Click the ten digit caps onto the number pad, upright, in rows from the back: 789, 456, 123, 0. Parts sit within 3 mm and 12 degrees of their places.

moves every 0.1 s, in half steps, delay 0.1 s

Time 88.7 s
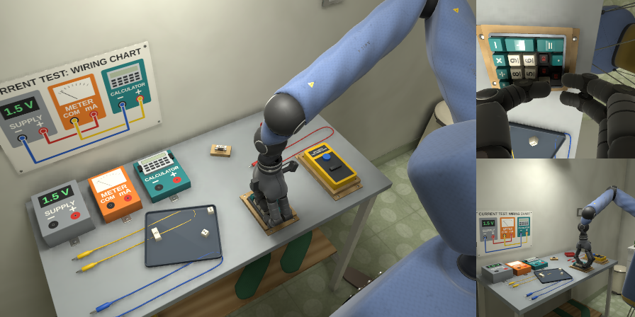C547 R523728408504599491547490412013t500482656i515517660m485517660e607598466

hold
R498498494502500500500t500498504
R489488493506504502500t500498505
R467476488508516503500t500498504
R445466484508532503500t500499501
R422468478508550503500t500501498
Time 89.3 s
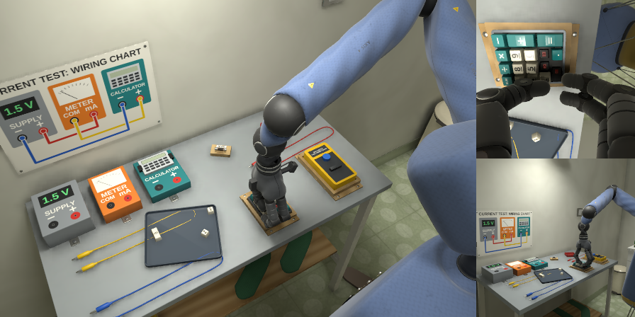C547 R520726407502600494543494410015t500480661i515517660m485517660e605596464

R408478475508562501500e419494466
R400488475506568500500t500501498e411504467
R398496476504570500500e412518472
R400508477502568502500e414532478
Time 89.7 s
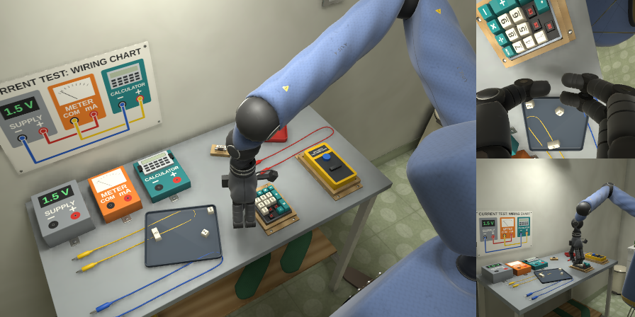C547 R502721403501600499503499400014t500481659i515517660m485517660e589595458

R406520479500564502500e418540480
R422530482500554502500
R445536486500542502500
R469534492502526502500
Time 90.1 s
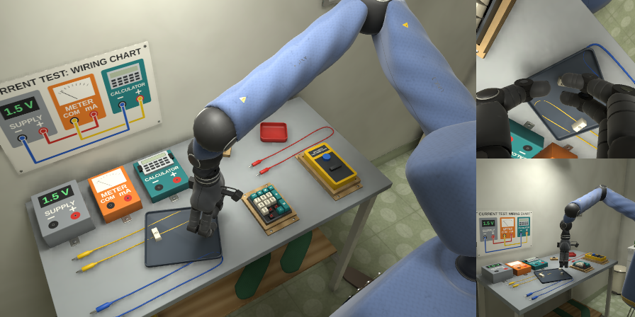C547 R483725399501600499458500409013t500481659i515517660m485517660e571602453

R488526495500514502500
R496512496
hold
hold
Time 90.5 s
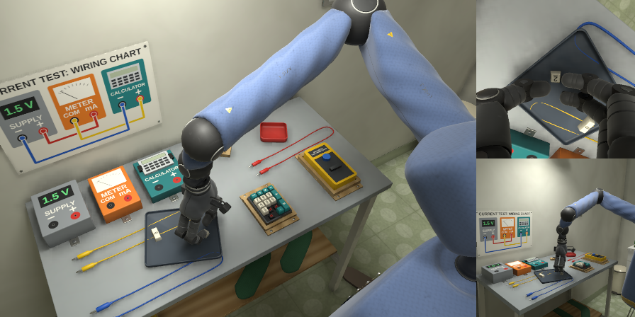C547 R479731398500600499446500416013t500481659i515517660m485517660e567607453

hold
R500508498502498500500
R500516500502496500500
R500518498
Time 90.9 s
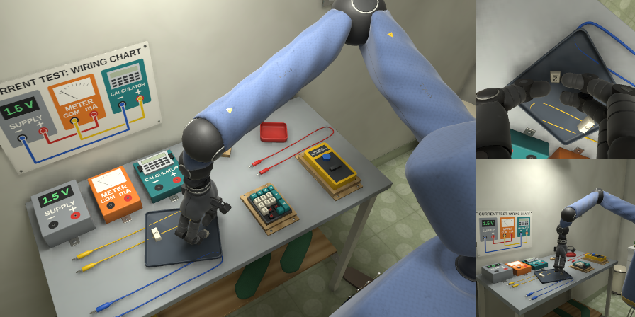C547 R479731398500600500447500415013t500481659i515517660m485517660e566607453

R500512498
R500506498
hold
hold
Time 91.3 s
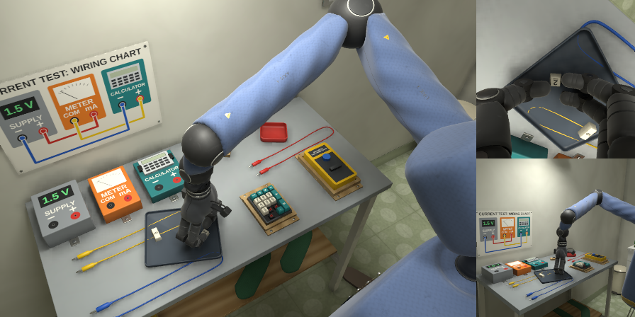C547 R479734398500600500448500415013t500481659i515517660m485517660e565609453

Rt500505500i500495500m500495500
hold
Ri500495500m500495500
Rt500499500i500500499m500495500
Rt500499499i500500499m500495500
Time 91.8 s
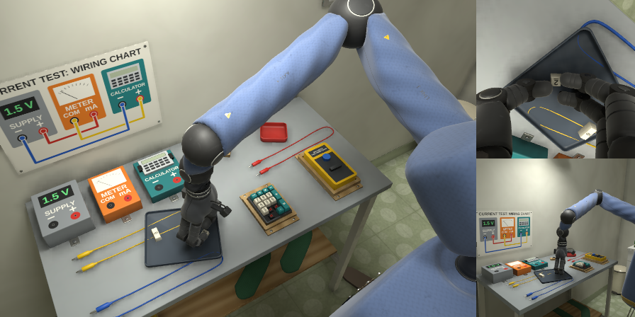C547 R479734398500600500448500415007t500484659i515515661m485513660e565609453

Rt500500499i500499499m500498500
Rt500503499i500498500m500500499
Rt500503499i500497500m500500499
Ri500497499
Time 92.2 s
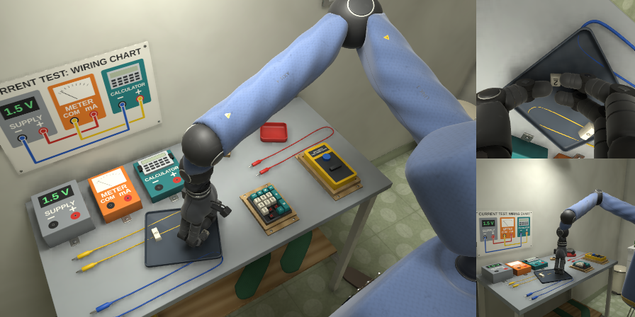C547 R479734398500600500448500415006t500484659i515515660m485509660e565609453

Rt500503498
hold
hold
R502488498i500496499
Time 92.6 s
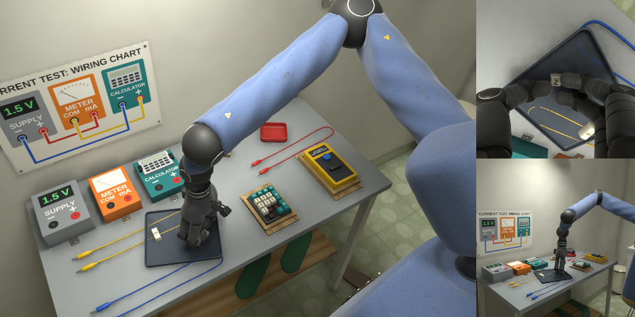C547 R479734398500600500448500415005t500484659i515515660m485509660e565609453

R508474501500502500500
R525458508500508500500e533474508
R545450515500516500500e551470516
R570452525500526500500e574476531
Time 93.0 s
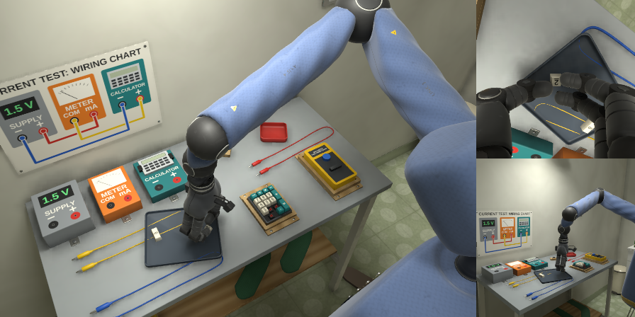C547 R482729399500600500445500417005t500485659i515515661m485509660e569606454

R587464534500532500500e589486541
R597478537500536500500e596496545
R599486537500536498500e595502543
R599494537498534498500e597506539
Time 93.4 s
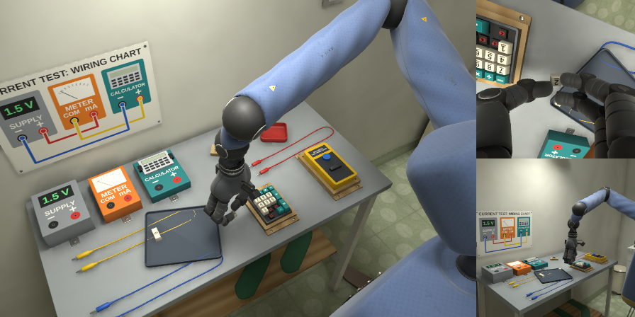C547 R500722407499600501427500432005t500485659i515515661m485509660e586602461

R597500537498532498500
R583506532500528498500
R566510525500522498500
R543510515500514498500
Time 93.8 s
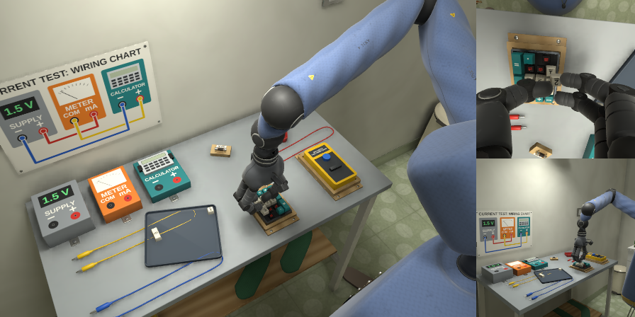C547 R519722414499600500414499449005t500485659i515515661m485509660e607604469

R527510508t500502499i500495497
R512506501502502498500
hold
R500498498
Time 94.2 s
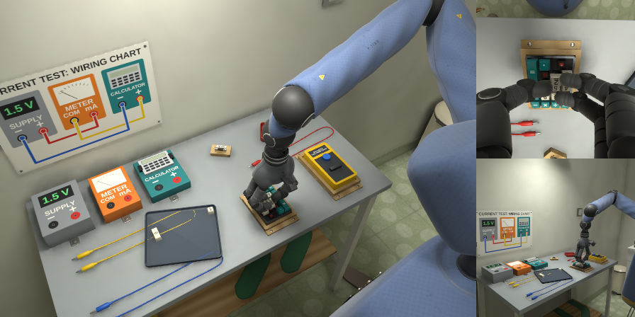C547 R525725416500600500412500453005t500484659i515515661m485509660e613606471

R500498498500500498500
hold
R498498498
hold
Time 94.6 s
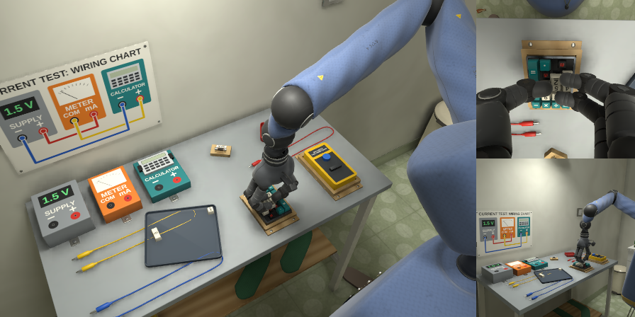C547 R525725416500600500412500453005t500484659i515515661m485509660e612606471

R498506498500498500500
R498512498500496502500e502508504
R498514498
R500510498i500497498
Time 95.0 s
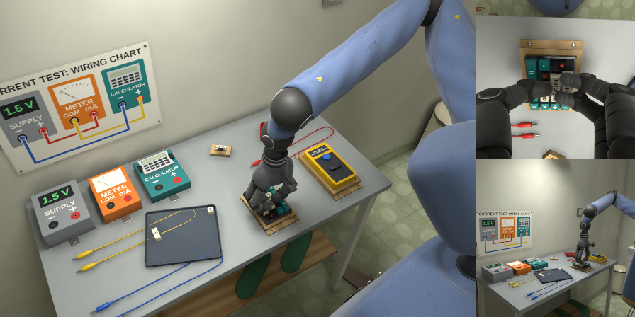C547 R524726416500600500412500452005t500484659i515515661m485509660e612606471

Rt500501500i500499499
Rt500499500i500501500m500501500
R498498496t500497500i500502500m500503500
Rt500496500i500504500m500504500
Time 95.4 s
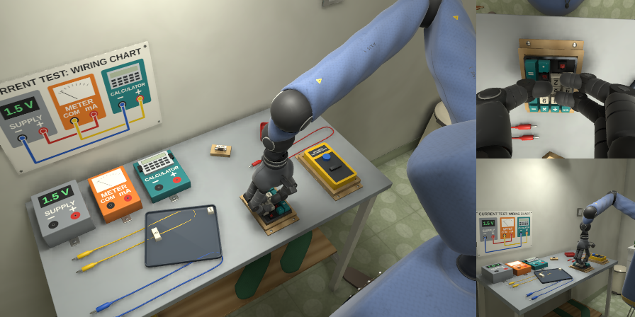C547 R524728416499600500412500452006t500484659i515515660m485510659e612607472

Ri500503500m500507500
Rt500499500i500501500
R500498498
hold
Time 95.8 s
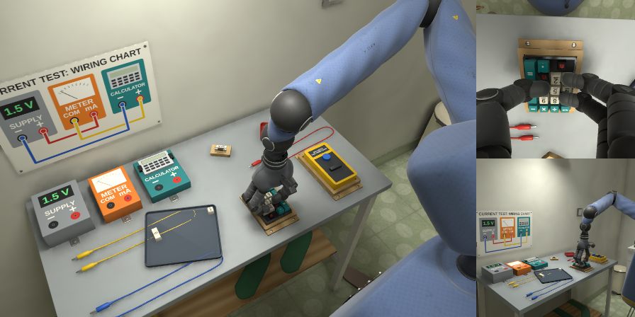C547 R524728416499600500412500452014t500481659i515518661m485516659e612607472

hold
R495494492498500502500
R491490489496500506500
R487492481493500511500
R484498477493500515500
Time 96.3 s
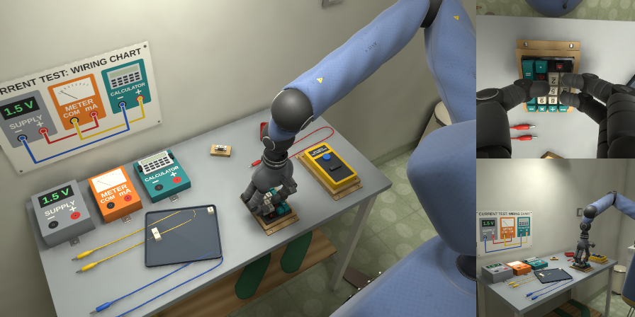C547 R523727415498600499412497452014t500481659i515518660m485517660e613608472

R487504483495500510500
R493510492
R498512498
R500514498
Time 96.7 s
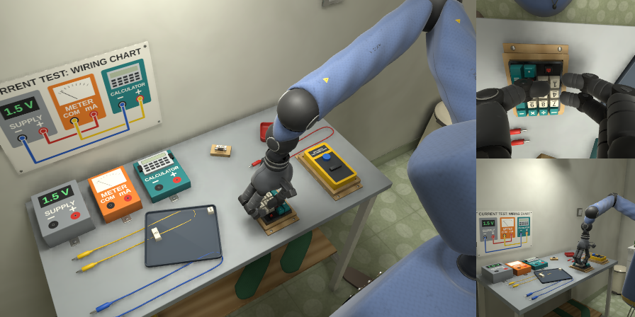C547 R521727412491599495413490452014t500481658i515518660m485517660e615611474

hold
hold
Rt500498503
Rt500498504
hold
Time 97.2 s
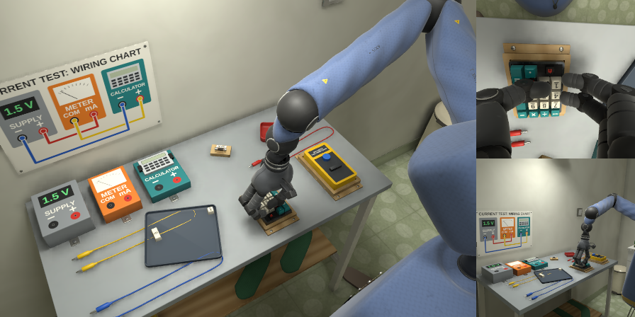C547 R521728412491600495413490452013t500482656i515518660m485517660e615612475

R492496497502500498500t500498505
R484484497504502496500t500497505
R460472501504504494500e460472479
R436464507503510492500t500499500e440466470
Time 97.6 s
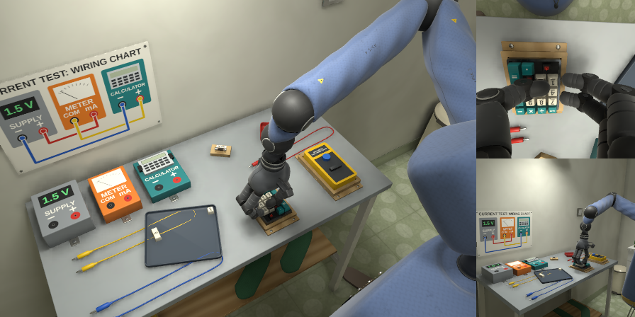C547 R519726412494600497412493453015t500480661i515518660m485517660e612610473

R413468511503514490500t500501498e417466462
R395482512503518492500e404452445
R389498514504520496500t500501498e404466447
R393512514504520500500e411500465
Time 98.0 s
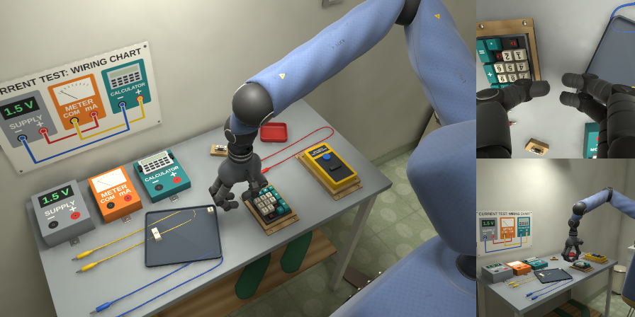C547 R500722415500600499407500462014t500480659i515518660m485517660e596602465

R413528513502516502500e429530483
R436538509500512502500e447536494
R466536503500508502500
R486528499
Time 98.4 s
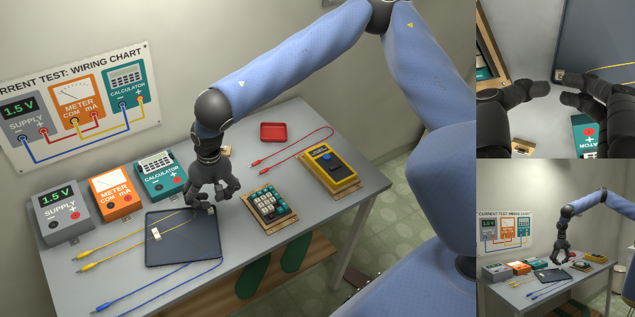C547 R484728418501600499404501473014t500481658i515518660m485517660e580604459

R496516498502502502500
hold
hold
hold
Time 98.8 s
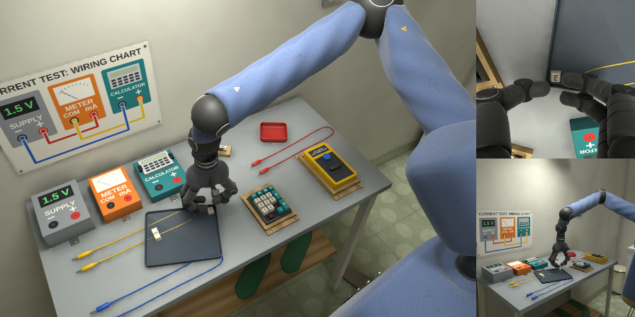C547 R483731418500600500403500474014t500481658i515518660m485517660e577607459

R500506496500498500500
R500514496500496500500
R500516496
R500512498
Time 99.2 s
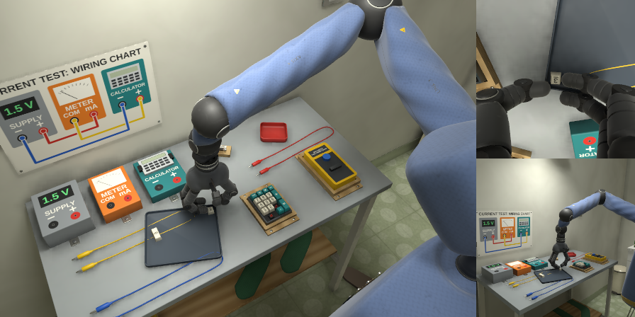C547 R483733418500600500404500472014t500481658i515518660m485517660e577608459

hold
hold
R498498498t500504500i500495499m500496500
Rt500505500
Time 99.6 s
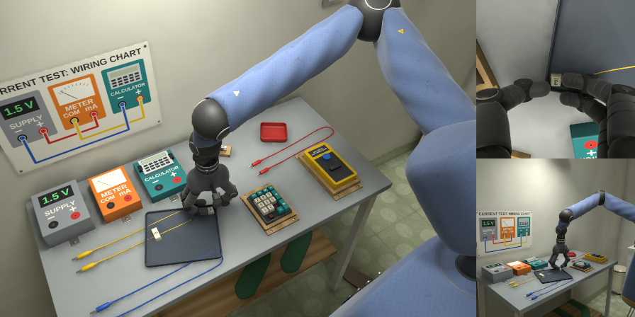C547 R483734418500600500404500472014t500481658i515518660m485517660e576609460

Ri500495500m500496501
Rt500501500i500499500m500496500
Rt500499500i500500499m500495500
Rm500495500
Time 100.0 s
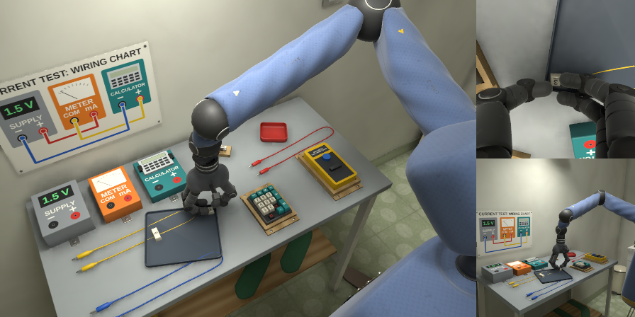C547 R483734418500600500404500472007t500484659i515514661m485512660e576609460

Rm500495500
Rt500502499i500498500m500500499
Rt500504498i500497500m500501499
Rt500502500i500499501m500499500
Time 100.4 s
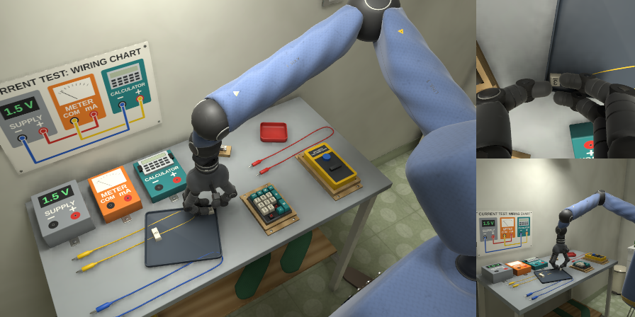C547 R483734418500600500404500472005t500484659i515514660m485508659e576609460

Rt500502499i500499499m500498500
Rt500502499
Rt500503498i500497498m500498499
Rt500503499m500498500
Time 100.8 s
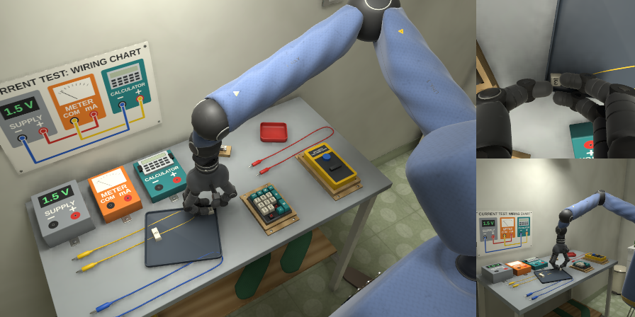C547 R483734418500600500404500472004t500484659i515515660m485507659e576609460

hold
hold
R502486498
R506474498500498500500
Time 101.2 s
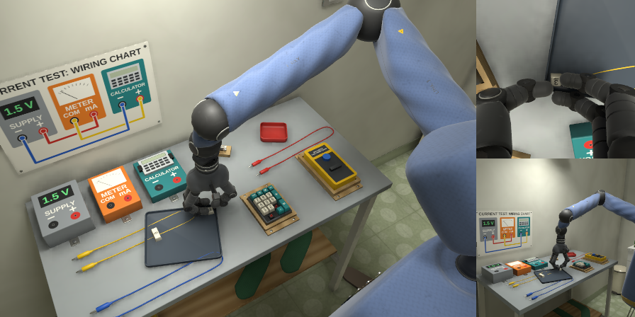C547 R483734418500600500404500472003t500485659i515515660m485505659e576609460

R524460498500496500500
R544452499500494500500e546466505
R568454499500490500500e565464511
R586462500500488500500e580470518
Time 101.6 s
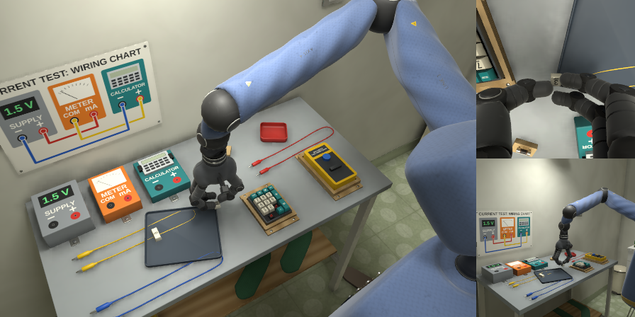C547 R489726418499600500405499469003t500485659i515515660m485505659e582604460

R596476501500488500500e586480524
R598486501500488498500e586488524
R600496499500486498500e584494522
R598502499500488498500e584498522
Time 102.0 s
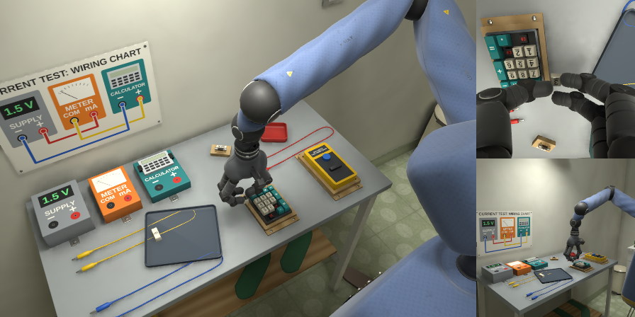C547 R509722418499600500408499460003t500485659i515515660m485505659e600598464

R586506498500490498500
R568508499500492498500
R546510499
R528510498500498498500
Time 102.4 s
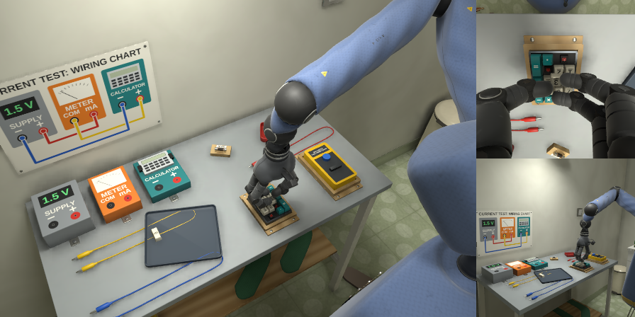C547 R526723419499600500411499454003t500485659i515515660m485505659e615598468

hold
R502502498
R500498498500500498500
hold
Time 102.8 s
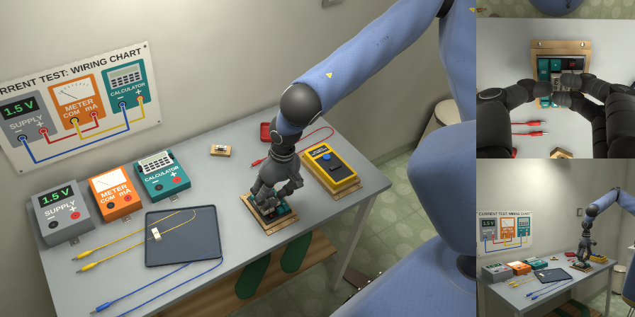C547 R528725419499600500411499454003t500485659i515515660m485505659e618599469

hold
R500506498500498500500
R500514498500496500500
R500516498
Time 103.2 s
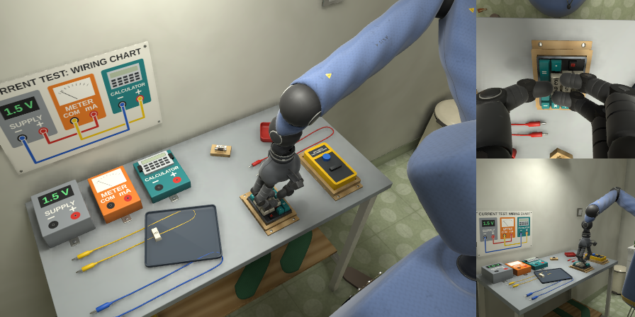C547 R529725419500600500412500453003t500485659i515515660m485505659e618600469

R498512498t500501499
Ri500499500
Rt500499500i500501500m500501500
Rt500498500i500503500m500503500
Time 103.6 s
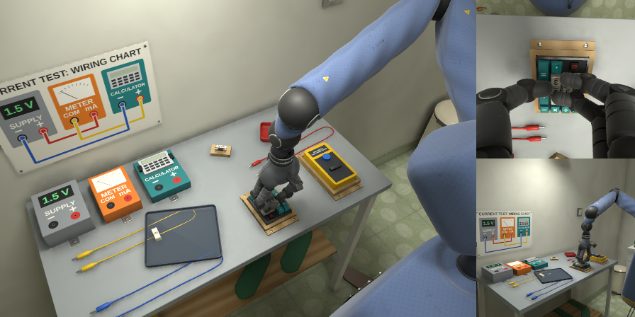C547 R529728419500600500412500452003t500485659i515515660m485505659e616602470

Rt500496500i500504500m500504500
Rm500511500
Ri500501500m500510501
Ri500499500
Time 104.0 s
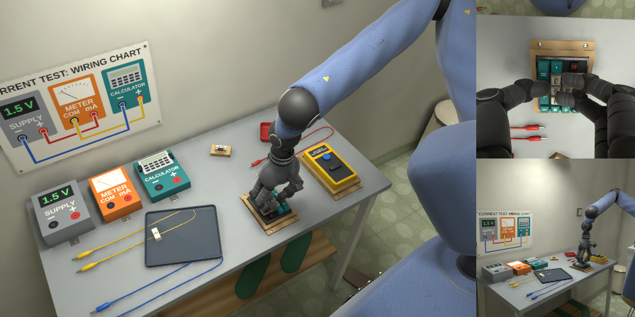C547 R529728419500600500412500452012t500481659i515519660m485512659e617602470

hold
hold
R495494492498500502500
R491490487496500506500
R487492481495500510500e525510510
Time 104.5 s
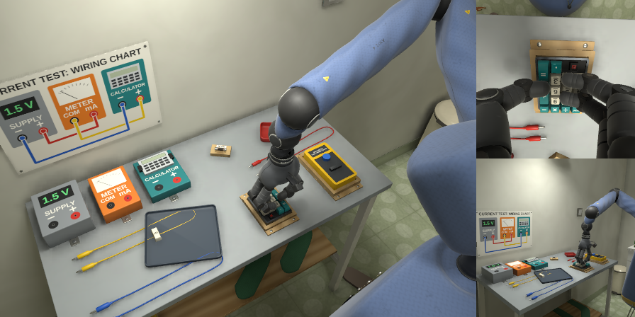C547 R528727418499600499412499452014t500481659i515517660m485517660e617602470

R484498477493500515500e529518514
R487504483495500510500
R493508492
R498512496
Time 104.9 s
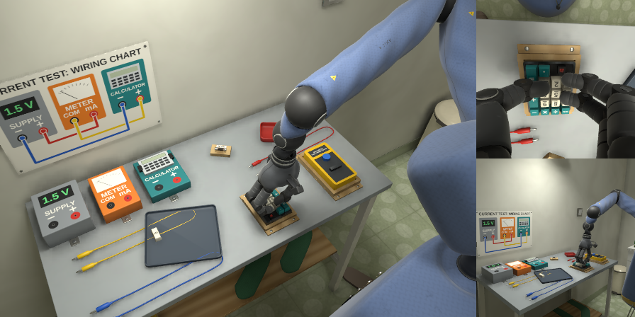C547 R525727415491600496413490452014t500481659i515517660m485517660e620604472

R498514498
R498514498
hold
Rt500499504
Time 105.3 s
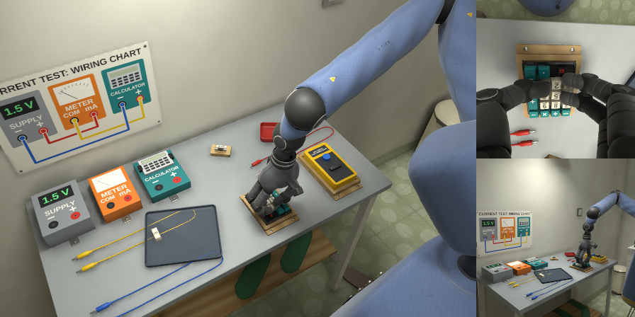C547 R526728415491600496413490452013t500482656i515517660m485517660e620605472

hold
R496506496t500498505
R490498495500500498500
R477490492502500496500t500498505
R453480485504500494500
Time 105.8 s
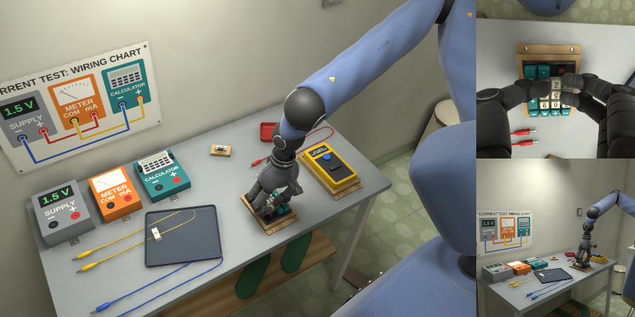C547 R525728414493600496412492452014t500481659i515517660m485517660e616604471

R428472479505500492500e413472466
R406472473505500492500t500501499e392470456
R392478472505500492500t500501497e382478451
R388484472e388492454
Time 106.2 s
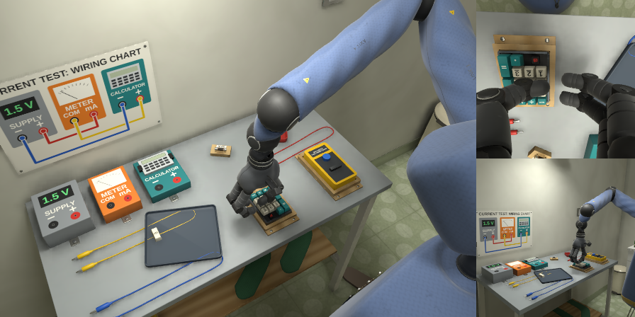C547 R511723411498600499412497452015t500480661i515517660m485517660e601599465

R383488471e399502457
R385492470e405508457
R385498470e406512455
R385502470500502502500e406514451
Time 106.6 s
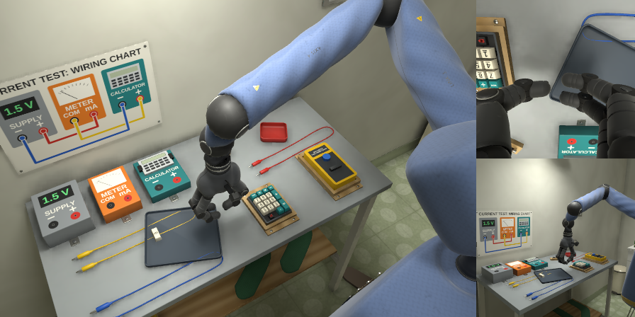C547 R488721406501600500412501452014t500481659i515517660m485517660e579598455

R383506471
R386512472
R390520472
R408526477e424528452
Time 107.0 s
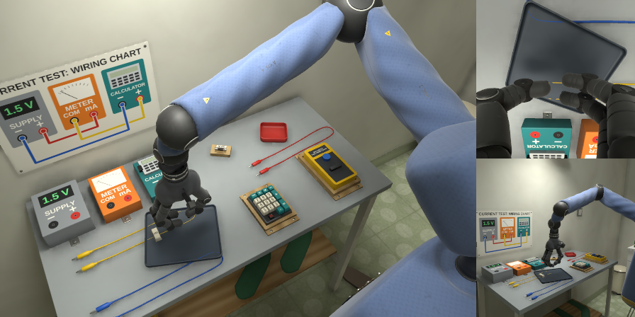C547 R464723400501600499412501453014t500481659i515517660m485517660e559602444

R431530483
R459528491502502504500
R482524495
R496514498
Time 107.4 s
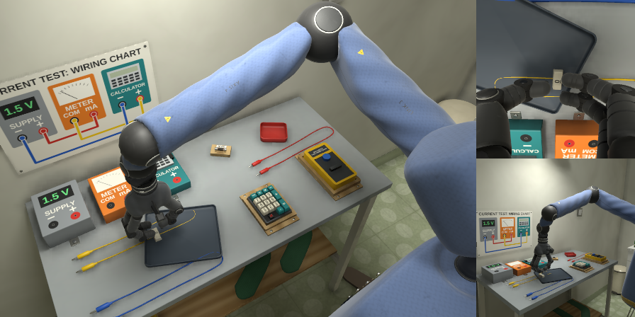C547 R448729396501600500412501453014t500481659i515517660m485517660e545607435

hold
hold
hold
hold
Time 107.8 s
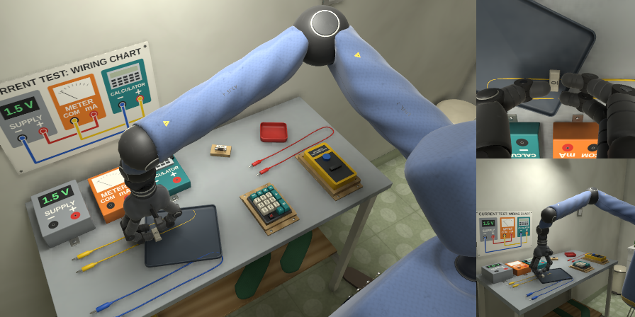C547 R447731396500600500411500454014t500481659i515517660m485517660e545609435

hold
R502498500
R504498500
hold
hold
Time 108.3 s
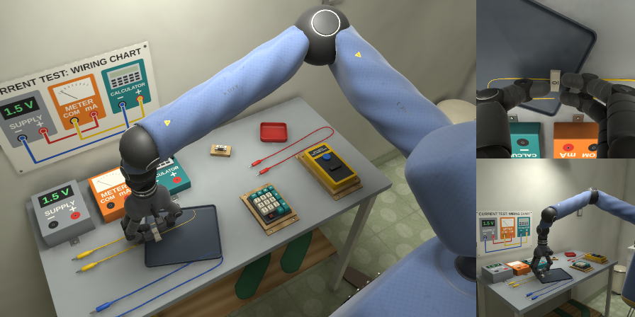C547 R448731396500600500411500454014t500481659i515517660m485517660e545609436

hold
R500506500500498500500
R500514498
R500516498
R502510498
